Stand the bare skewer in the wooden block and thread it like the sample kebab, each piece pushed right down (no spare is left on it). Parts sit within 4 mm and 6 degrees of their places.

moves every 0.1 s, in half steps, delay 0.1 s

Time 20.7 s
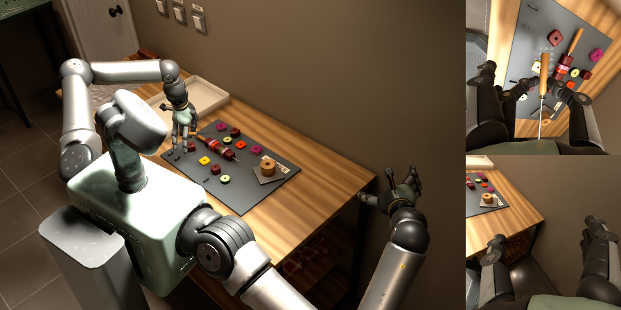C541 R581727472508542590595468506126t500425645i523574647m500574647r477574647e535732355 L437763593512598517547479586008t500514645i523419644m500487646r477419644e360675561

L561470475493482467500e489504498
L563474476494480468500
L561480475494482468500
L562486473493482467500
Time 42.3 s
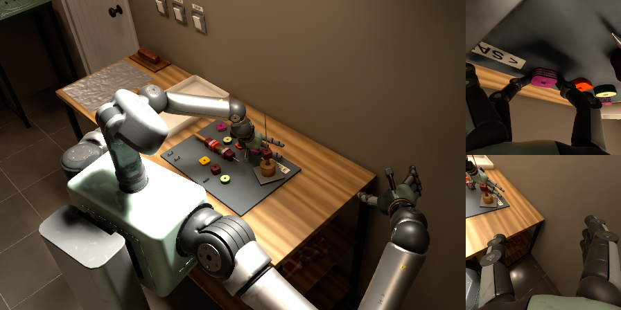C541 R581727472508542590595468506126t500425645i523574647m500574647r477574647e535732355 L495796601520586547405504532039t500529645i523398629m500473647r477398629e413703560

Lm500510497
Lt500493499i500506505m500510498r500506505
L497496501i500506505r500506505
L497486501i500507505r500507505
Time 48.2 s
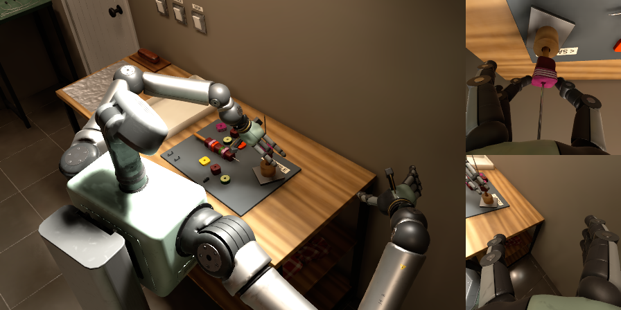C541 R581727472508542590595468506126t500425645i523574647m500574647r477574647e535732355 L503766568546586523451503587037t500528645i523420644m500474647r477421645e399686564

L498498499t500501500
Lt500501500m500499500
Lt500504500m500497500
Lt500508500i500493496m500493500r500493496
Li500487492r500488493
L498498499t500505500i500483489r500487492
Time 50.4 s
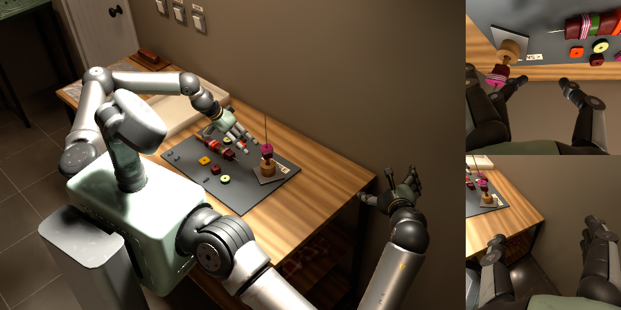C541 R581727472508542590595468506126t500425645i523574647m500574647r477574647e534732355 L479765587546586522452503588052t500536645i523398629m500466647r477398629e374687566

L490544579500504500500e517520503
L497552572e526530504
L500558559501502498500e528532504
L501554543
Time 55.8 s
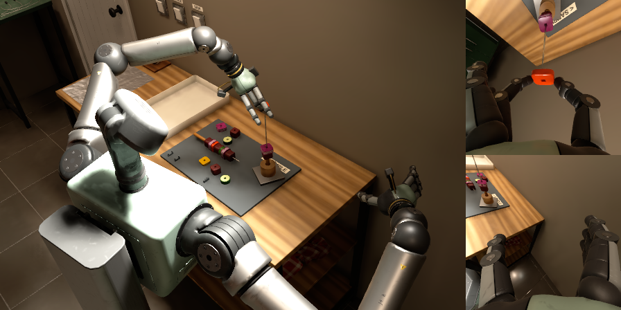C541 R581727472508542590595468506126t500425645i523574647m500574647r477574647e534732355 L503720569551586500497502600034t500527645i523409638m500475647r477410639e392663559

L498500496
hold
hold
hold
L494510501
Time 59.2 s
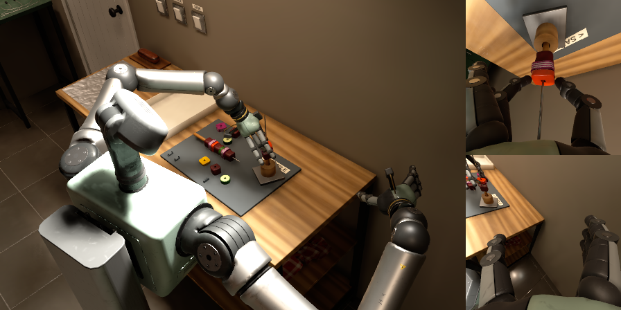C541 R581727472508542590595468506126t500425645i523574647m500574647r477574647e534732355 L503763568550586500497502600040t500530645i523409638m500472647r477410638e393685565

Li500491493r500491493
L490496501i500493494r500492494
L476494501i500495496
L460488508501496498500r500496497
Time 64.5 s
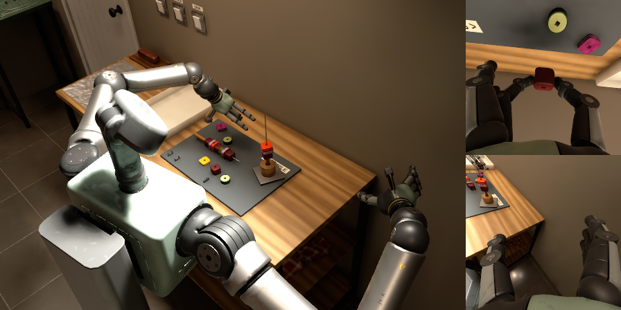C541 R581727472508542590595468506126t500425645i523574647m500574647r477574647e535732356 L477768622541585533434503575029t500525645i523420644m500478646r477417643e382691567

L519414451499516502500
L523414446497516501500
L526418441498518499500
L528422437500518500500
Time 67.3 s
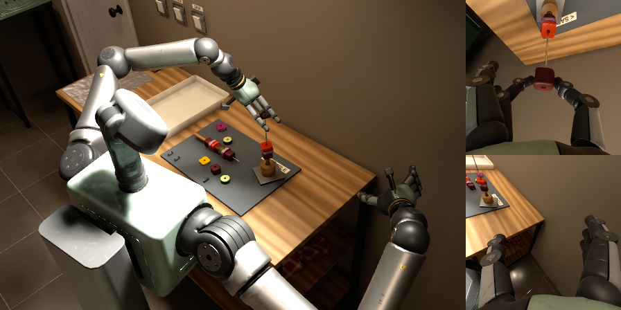C541 R581727472508542590595468506126t500425645i523574647m500574647r477574647e534732355 L503728567550586512473503596029t500525645i523422645m500478646r477418644e393668560

L497540501
L496548500
L496558500e503522507
L496566500e505528508
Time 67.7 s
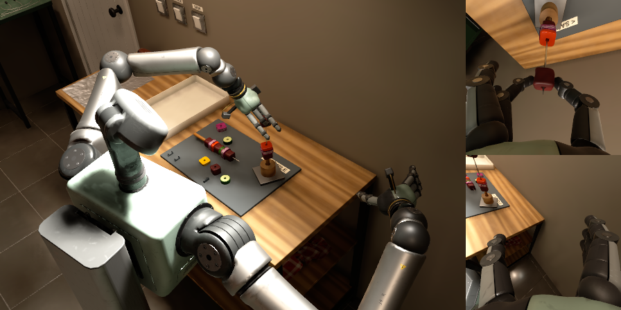C541 R581727472508542590595468506126t500425645i523574647m500574647r477574647e534732355 L503737568550586512473503596029t500525645i523422645m500478646r477418644e393672562

L497570501
L497570501
L496558500
L496544500
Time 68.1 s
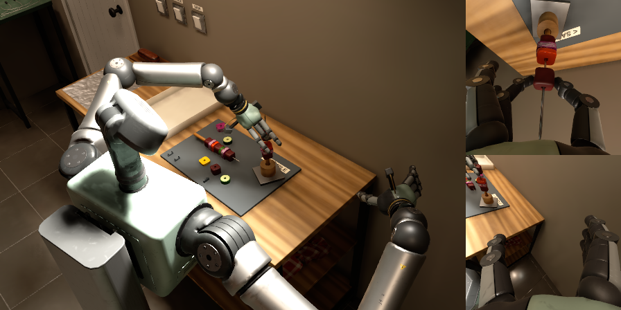C541 R581727472508542590595468506126t500425645i523574647m500574647r477574647e535732355 L503754568550586511473503596029t500525645i523422645m500478646r477418644e393680564

L498528499
L497516498
L496506500
L496504500
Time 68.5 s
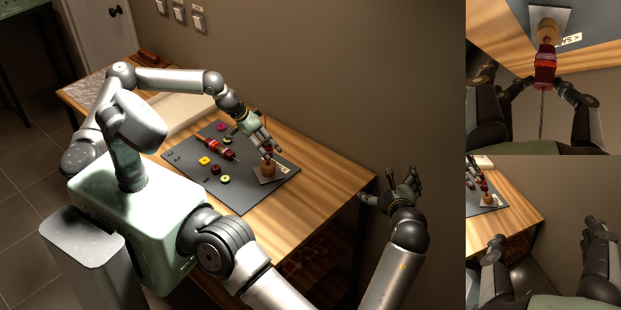C541 R581727472508542590595468506126t500425645i523574647m500574647r477574647e534732355 L504758568550586512473503596029t500525645i523422645m500478646r477418644e394683564

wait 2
L497500501t500495499m500506499
L497498501t500498500m500502500
Lt500501500m500499500
hold
Lt500501500
Lt500501500m500499500
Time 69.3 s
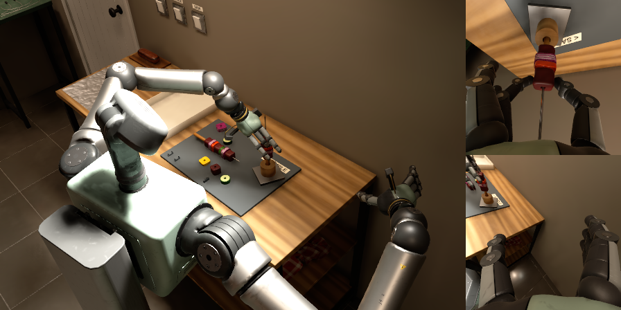C541 R581727472508542590595468506126t500425645i523574647m500574647r477574647e535732355 L503758568550586512473503596032t500526645i523422645m500477647r477418644e393683564

Lt500503500m500497500
Lt500508500i500492496m500492500r500493496
Lt500510500i500484491m500490500r500488493
Lt500507500i500483491m500493500r500485490
L490496496i500484489r500487490
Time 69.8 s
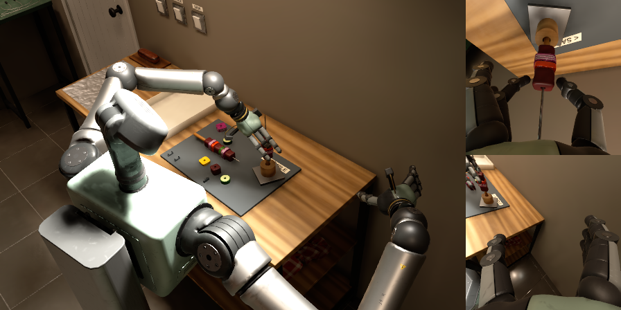C541 R581727472508542590595468506126t500425645i523574647m500574647r477574647e535732355 L503758568550586512473503596046t500533645i523413640m500469647r477411640e394683564

L478494493500498500500i500489492r500490492
L461494490500494500500i500493494r500493494
L442494487500488500500i500496496e460494503
L429498486500482500500e451492502
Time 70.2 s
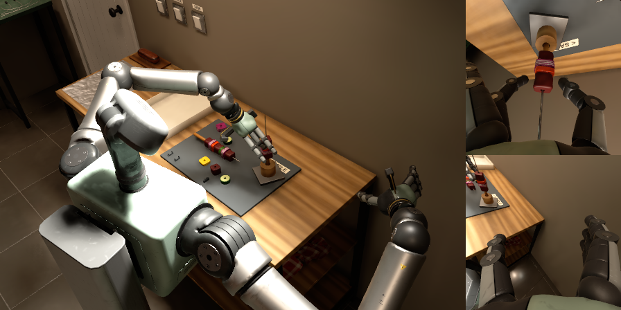C541 R581727472508542590595468506126t500425645i523574647m500574647r477574647e534732355 L498758566550586513470503595050t500535645i523399631m500467647r477399631e390683565

L424508485499474502500r500499499e454496502
L425520488499468502500i500498498
L437526491499464502500i500498498
L447530495499464502500
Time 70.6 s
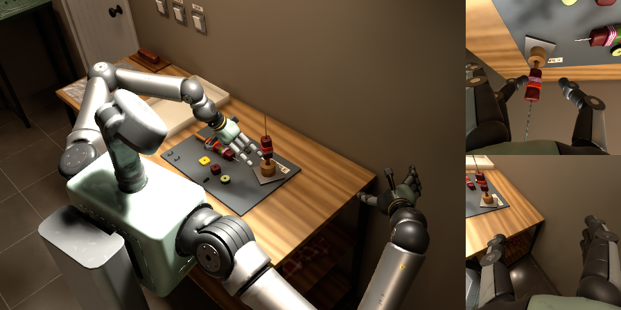C541 R580727472508542590595468506126t500425645i523574647m500574647r477574647e535732355 L482760564546586523451503587050t500535645i523402634m500467647r477398629e379682565

L453534496499464502500i500498498
L456538496499464502500
L460540496499464502500
L463542495499464502500
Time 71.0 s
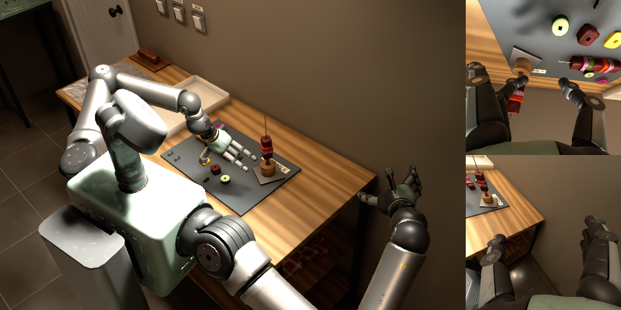C541 R581727472508542590595468506126t500425645i523574647m500574647r477574647e535732355 L472768563537587533429503570050t500535645i523405635m500467647r477398629e379685566

L468546494499466502500e532512501
L472550496499468502500i500495496e538514500
L478548498499472502500
L485540498500478500500i500496497
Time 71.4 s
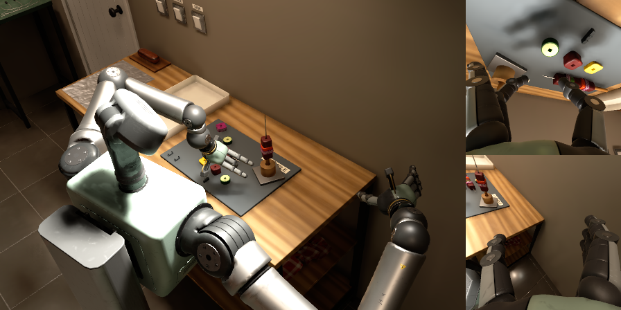C541 R581727472508542590595468506126t500425645i523574647m500574647r477574647e535732355 L466779563527587540414503550050t500535645i523404635m500467647r477398629e386688566

L489532498500486500500i500496496
L494524498500492500500i500496497
L496514500
hold
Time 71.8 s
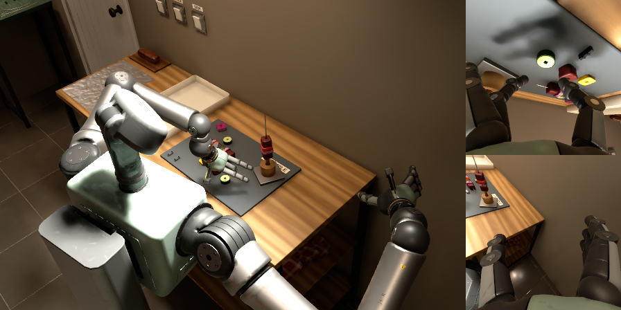C541 R581727472508542590595468506126t500425645i523574647m500574647r477574647e535732355 L464786563523587543409503541050t500535645i523399630m500467647r477398629e390692566

hold
hold
L498514499
L498530499
L497538498
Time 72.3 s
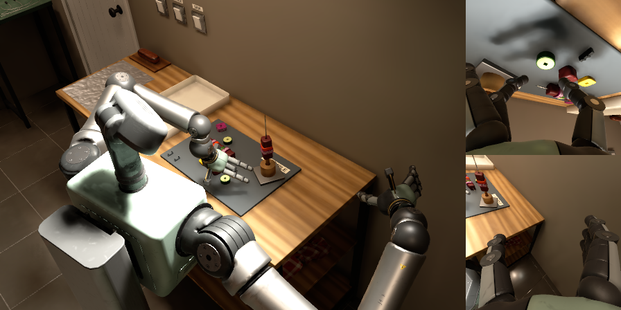C541 R581727472508542590595468506126t500425645i523574647m500574647r477574647e534732355 L464787563523587543409503542050t500535645i523398629m500467647r477398629e391694566

L497536498
L497528498
L496518500t500498500m500502500
L497510501t500495500m500505500
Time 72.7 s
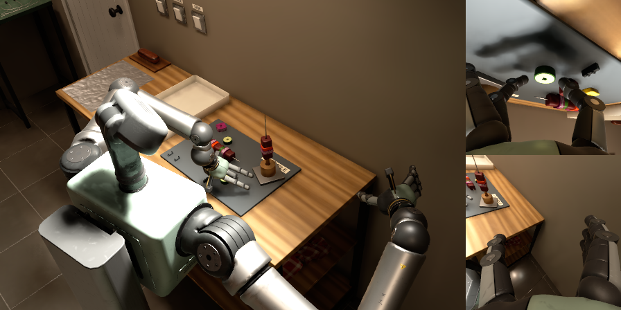C541 R581727472508542590595468506126t500425645i523574647m500574647r477574647e535732355 L464795562523588543409503542050t500535645i523398629m500467647r477398629e391699566

L498506499t500491500
Lt500495500m500505500
Lt500495500m500505500
Lt500495500m500505500
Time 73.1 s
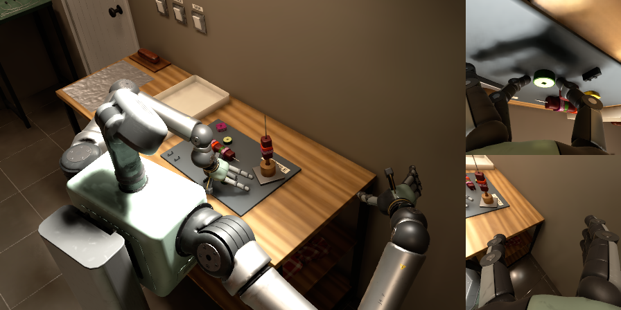C541 R581727472508542590595468506126t500425645i523574647m500574647r477574647e535732356 L464797563523587543409503542041t500530645i523398629m500472647r477398629e391700566

Lt500497499m500503499
Lt500494499i500504503m500507498r500504503
Lt500493498i500506505m500510497r500506505
Lt500495499i500506505m500506499r500506505
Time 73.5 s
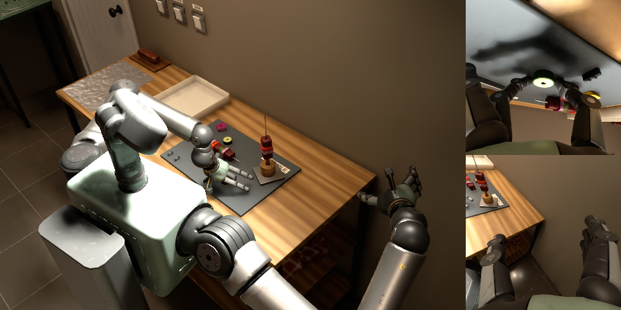C541 R581727472508542590595468506126t500425645i523574647m500574647r477574647e535732356 L464797563523587543409503542034t500527645i523399631m500475646r477400631e392700566

Lt500495499i500506505m500506499r500506505
L497498501t500497500i500506505m500503500r500506505
L497486501i500506504r500506504e502486501
L497472501i500503502m500504499r500503502
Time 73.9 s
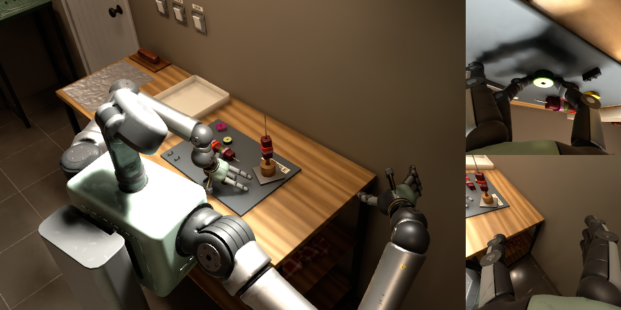C541 R581727472508542590595468506126t500425645i523574647m500574647r477574647e535732355 L464796563523588543409503542034t500527645i523406636m500475647r477406636e391700566

L498454499500502500500t500496499m500505499
L498436499498504499500i500501500m500506499r500501500
L498418499500508500500e482446498
L501406498500512500500e484420492
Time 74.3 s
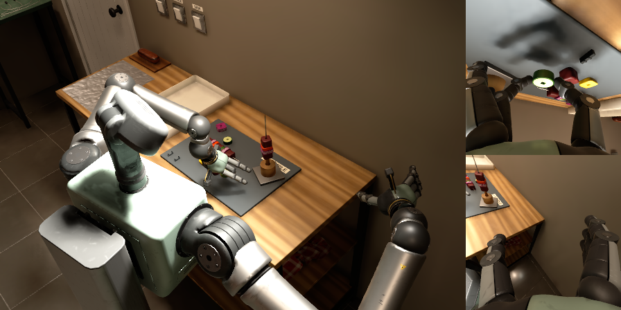C541 R581727472508542590595468506126t500425645i523574647m500574647r477574647e535732356 L464785562524588542410504544033t500526645i523410638m500475647r477410638e390694566

L508402498500514500500e483422489
L513404499500514500500e484424485
L519406500500516500500e487424480
L526404504500516500500e488436481
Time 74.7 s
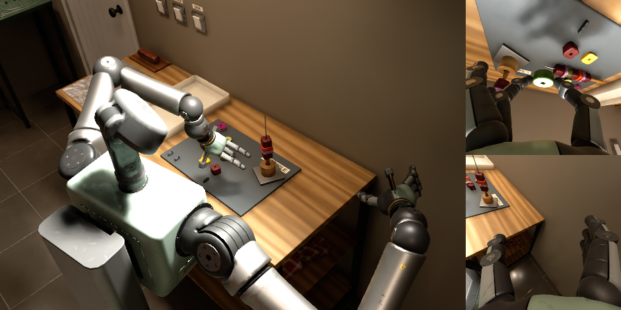C541 R581727472508542590595468506126t500425645i523574647m500574647r477574647e535732355 L468762562529587539416503555033t500526645i523410638m500475647r477410638e385673563

L530408505500516500500e495454482
L535412505500516500500e501462484
L542412505500516500500e508464484
L546416506500516500500e515466484
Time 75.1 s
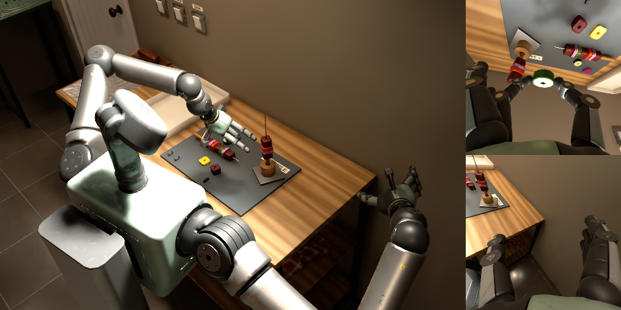C541 R581727472508542590595468506126t500425645i523574647m500574647r477574647e535732356 L474744563533587536423503563033t500526645i523410638m500475647r477410638e383665560

L552420507500516500500
L556424509500514500500
L564428512501514498500
L568438512501514498500
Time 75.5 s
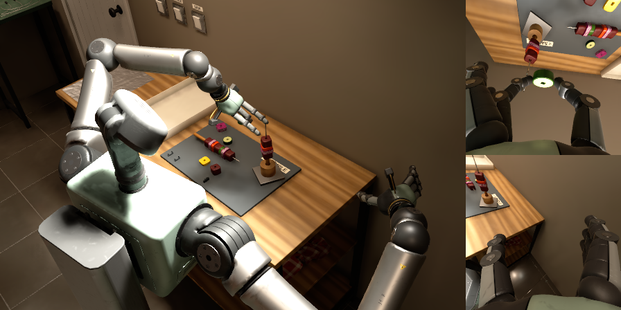C541 R581727472508542590595468506126t500425645i523574647m500574647r477574647e535732356 L489726565537588531432503573033t500526645i523410638m500475647r477410638e390657555

L562458511501512498500
L556476509501510498500
L539494506
L526502504502502501500
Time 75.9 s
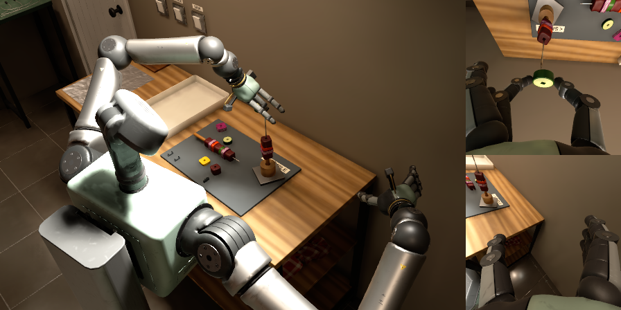C541 R581727472508542590595468506126t500425645i523574647m500574647r477574647e535732356 L501720566539588529437503578033t500526645i523410638m500475647r477410638e400655553

L513504501
L504502500501502498500
Le501498498
hold
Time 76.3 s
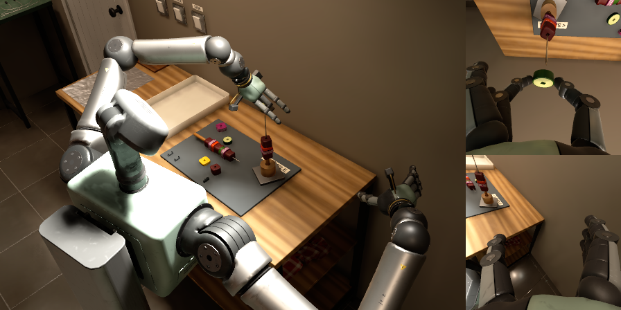C541 R581727472508542590595468506126t500425645i523574647m500574647r477574647e535732356 L504721567539587529438502578033t500526645i523410638m500475647r477410638e402656552

hold
hold
L496510500
L493520500
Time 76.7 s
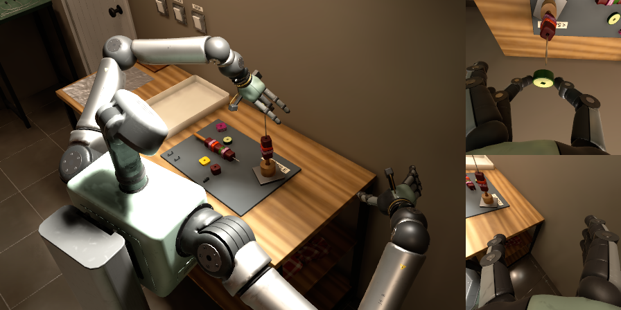C541 R581727472508542590595468506126t500425645i523574647m500574647r477574647e535732356 L504721567539587529438502578033t500526645i523410638m500475647r477410638e402655552

L492524502
L494522501
L496520500
L498518499
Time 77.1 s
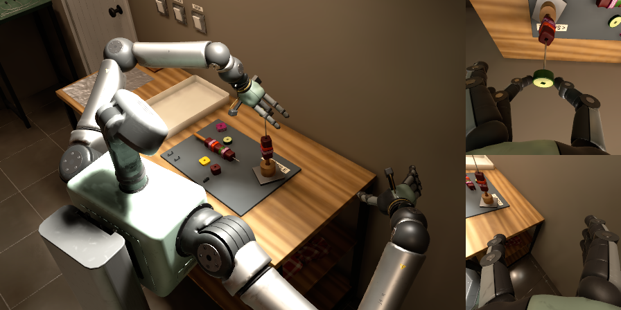C541 R581727472508542590595468506126t500425645i523574647m500574647r477574647e535732356 L503726567539587529438502578033t500526645i523410638m500475647r477410638e401657553

L498524499
L496532500
L496540500
L496548500
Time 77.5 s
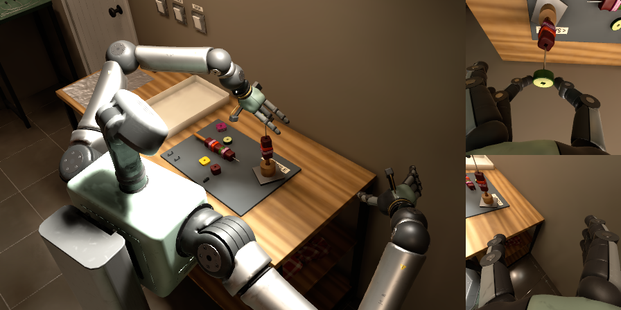C541 R581727472508542590595468506126t500425645i523574647m500574647r477574647e535732356 L503732567539587529438502578033t500526645i523410638m500475647r477410638e402660555

L496560500e511524509
L496566500
L498560499
L498546499
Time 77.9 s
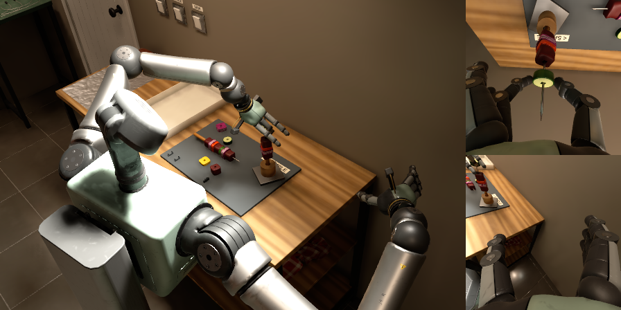C541 R581727472508542590595468506126t500425645i523574647m500574647r477574647e534732355 L503746567539587529438502578033t500526645i523410638m500475647r477410638e403666557

L496530500
L496518500
L496508500
L496502500
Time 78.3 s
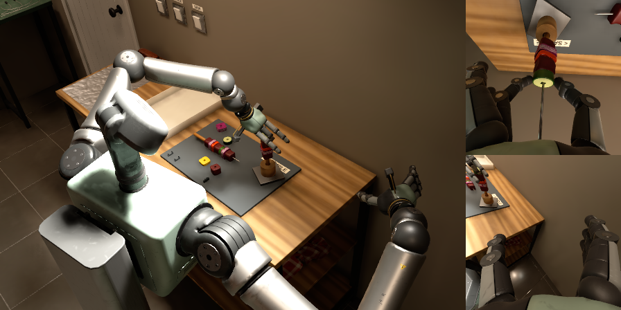C541 R581727472508542590595468506126t500425645i523574647m500574647r477574647e534732355 L503752567540587529438502578033t500526645i523410638m500475647r477410638e404670559

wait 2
Lt500498500i500499500m500504499r500499500
L498498499t500499500i500499500m500502500r500499500
Lt500501500i500501500m500499500r500501500
Li500501500r500501500
L497498501t500501500m500499500
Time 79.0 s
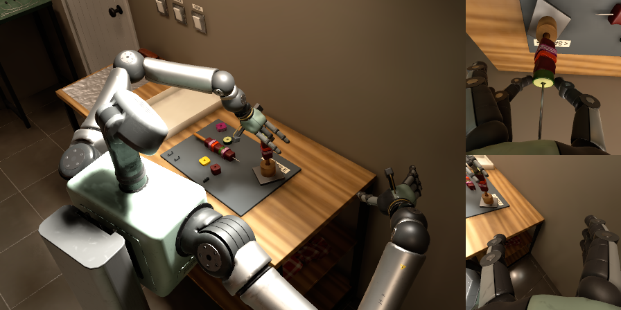C541 R581727472508542590595468506126t500425645i523574647m500574647r477574647e534732355 L503752567540587529438502578035t500527645i523410639m500474647r477410639e404670559

Lt500501500m500499500
Lt500504500m500497500
Lt500507500i500496498m500493500r500496498
Lt500508500i500493495m500492500r500493495
Li500491493r500490493
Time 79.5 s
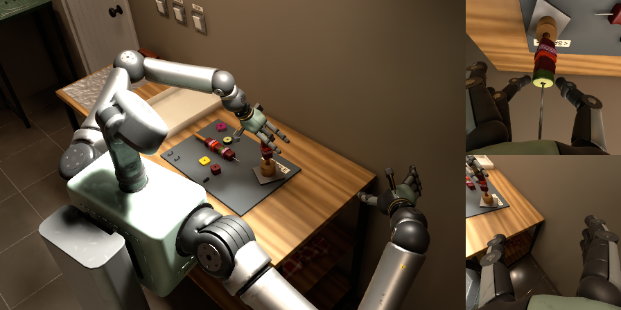C541 R581727472508542590595468506126t500425645i523574647m500574647r477574647e534732355 L503752567539587529438502578044t500531645i523408637m500470647r477408637e404670559

Li500492494r500492494
L485496493
L472492485500498500500r500497497
L453488485499492502500i500498499r500498498
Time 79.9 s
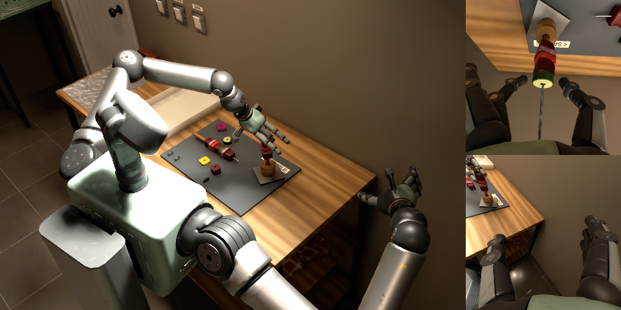C541 R581727472508542590595468506126t500425645i523574647m500574647r477574647e534732355 L502752566539587529438502578052t500536645i523399630m500466647r477399631e403670559

L434486492497488501500
L418486510497482501500e444488507
L410490530497478501500e437490505
L411498550497474501500i500499499e436500507
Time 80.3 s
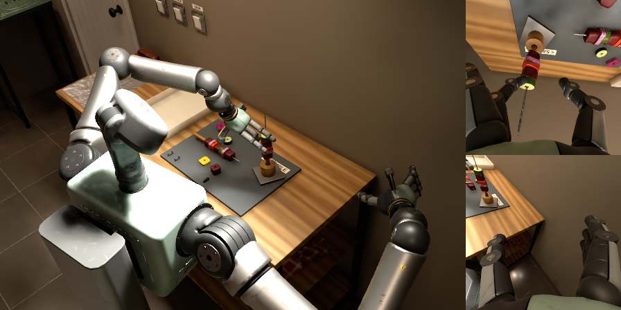C541 R581727472508542591595468506126t500425645i523574647m500574647r477574647e534732355 L487749567536588532430503571053t500536645i523399630m500465647r477398629e394668560

L416506565497472501500
L430512574497472501500
L437518581497472501500i500498498
L446522586497470501500
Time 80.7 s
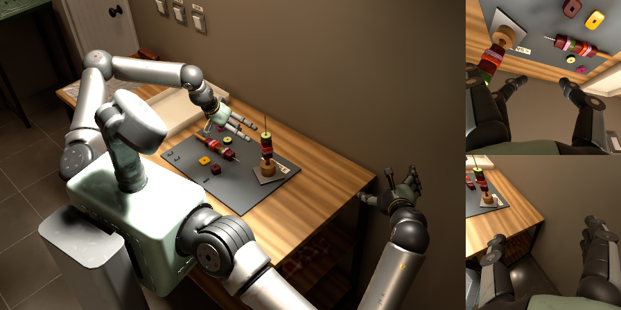C541 R581727472508542590595468506126t500425645i523574647m500574647r477574647e535732356 L470751582528589537416504555053t500536645i523399631m500465647r477398629e380670562

L453524586499470502500e492514505
L461528589499472502500e504514505
L466532592497472501500e513520506
L472540593497470501500
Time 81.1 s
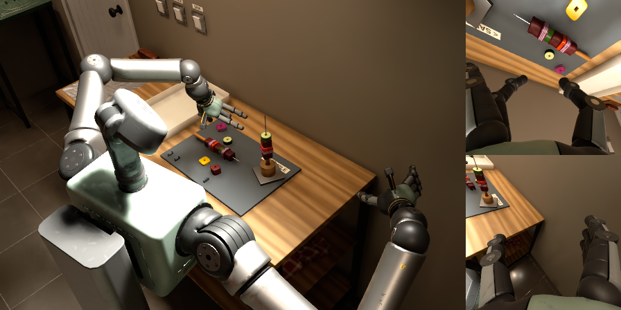C541 R581727472508542590595468506126t500425645i523574647m500574647r477574647e534732355 L461757602519590540406505535053t500536645i523399631m500465647r477398629e376674563

L479542593499470502500
L488544590499472502500
L493548590498472499500
L499554587498472499500
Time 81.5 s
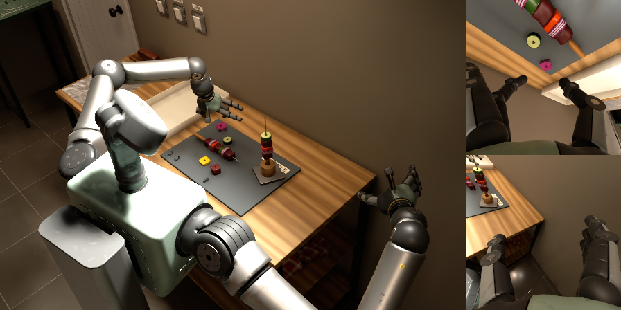C541 R581727472508542590595468506126t500425645i523574647m500574647r477574647e535732356 L458767622509591540401504513053t500536645i523399631m500465647r477398629e384680565

L505558581500472500500
L510554566500474500500
L511548550500480500500
L510536530500486500500
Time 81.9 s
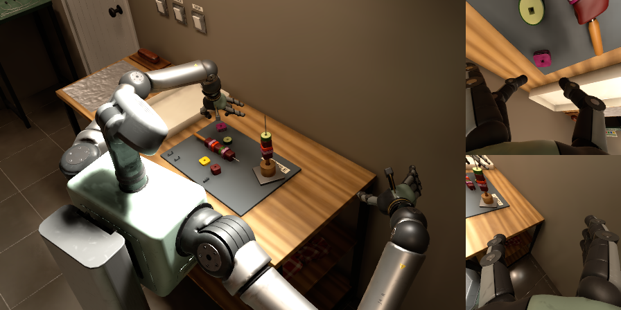C541 R581727472508542590595468506126t500425645i523574647m500574647r477574647e535732355 L459780639501592540400504493053t500536645i523399631m500465647r477398629e402692564

L505526515500490500500
L498514506501494498500
L497508501501496498500
L496504500
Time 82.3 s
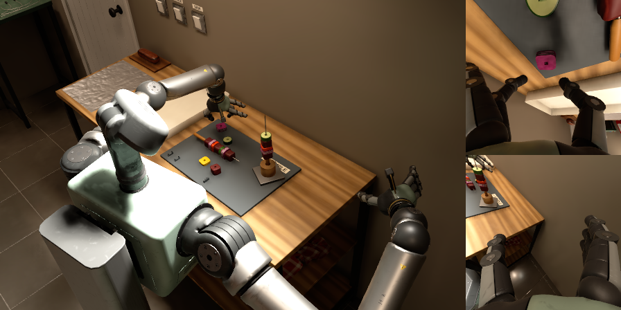C541 R581727472508542590595468506126t500425645i523574647m500574647r477574647e534732355 L460785642499592539401505486053t500536645i523399631m500465647r477398629e413699560

hold
hold
hold
hold
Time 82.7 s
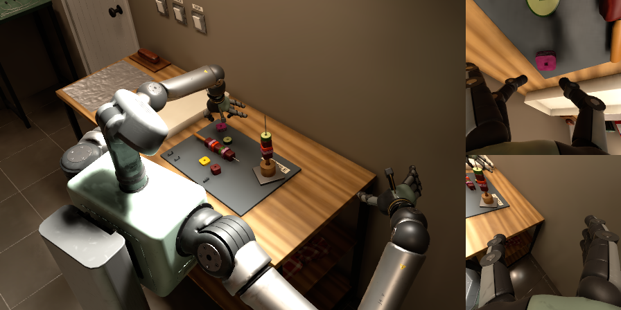C541 R581727472508542590595468506126t500425645i523574647m500574647r477574647e535732355 L460786642498592539401505485053t500536645i523399631m500465647r477398629e414700560

hold
hold
L495498497
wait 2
L495514497500502500500
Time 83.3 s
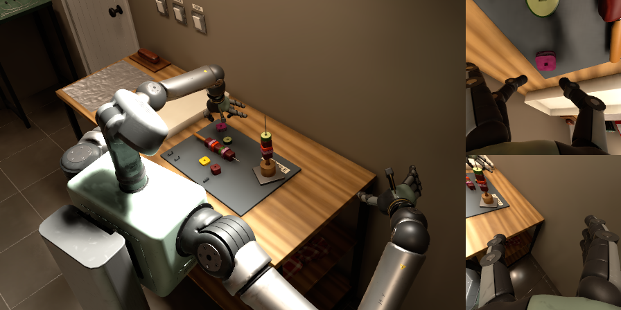C541 R581727472508542590595468506126t500425645i523574647m500574647r477574647e535732355 L460786642499592539401505485053t500536645i523399631m500465647r477398629e413700560

L495530497500504500500
L495538497500504500500
L497536498500504500500
L497530498500504500500
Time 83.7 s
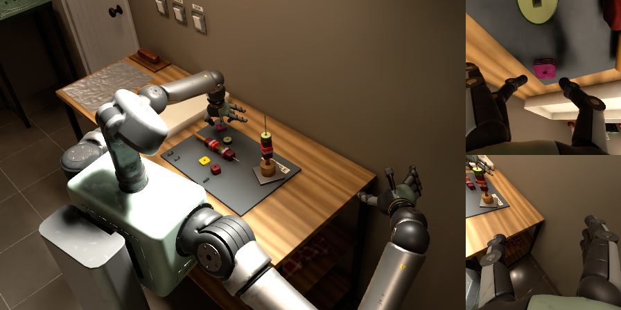C541 R581727472508542590595468506126t500425645i523574647m500574647r477574647e535732355 L460792642499592539401504488053t500536645i523399631m500465647r477398629e413703560

L497518498t500498500i500498498m500502500
L496510495t500495500m500506500
L497504498
L497500498t500495500m500506500
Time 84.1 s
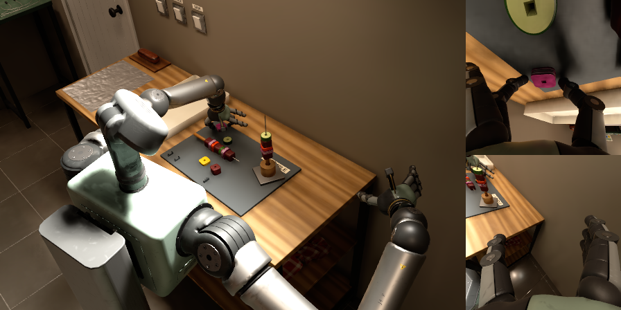C541 R581727472508542590595468506126t500425645i523574647m500574647r477574647e535732355 L460796642500592539401504489048t500534645i523400631m500468647r477398629e414706560

Lt500495500m500506500
L497498498t500494500m500505500
Lt500499499m500502499
Lt500496499i500499499m500507498r500501501
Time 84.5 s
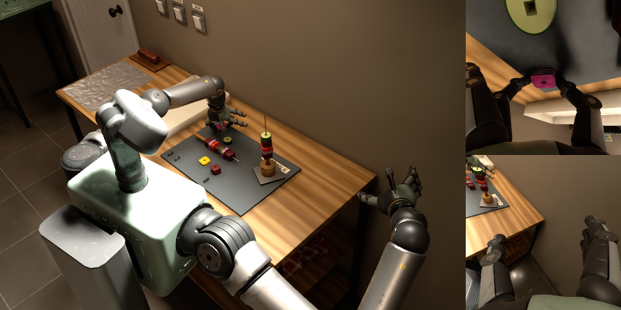C541 R581727472508542590595468506126t500425645i523574647m500574647r477574647e535732355 L460797642500592539401504489038t500529645i523400631m500473647r477398629e414707560

Lt500494498i500502502m500511496r500505504
Li500506505m500510497r500506505
Lt500493499i500507506r500506505
L497496498i500507506r500506505
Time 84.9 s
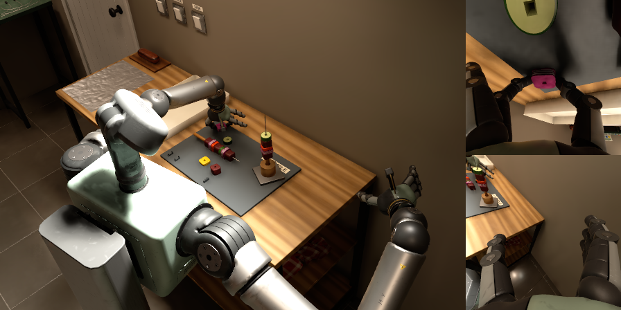C541 R581727472508542590595468506126t500425645i523574647m500574647r477574647e535732355 L460797642500592539401504489036t500529645i523403634m500475646r477402633e414707560

L497486498i500506504r500507505
L498470496500504500500i500504503r500507504
L498452492500510500500r500507504e478456512
L499438487500516500500t500494498r500507504
